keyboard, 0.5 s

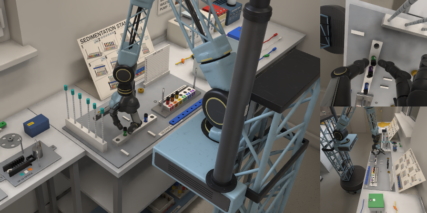R -78 1103 1300, 1 100 -1, -86 1 51, 23, tips 0 -24 175, 30 125 157, 0 22 178, -30 125 157. Camera 1952, 4 60 80, 100 -6 0

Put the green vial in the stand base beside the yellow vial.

> f1 w1 x14 thumb 0 6 0 middle 0 -7 0
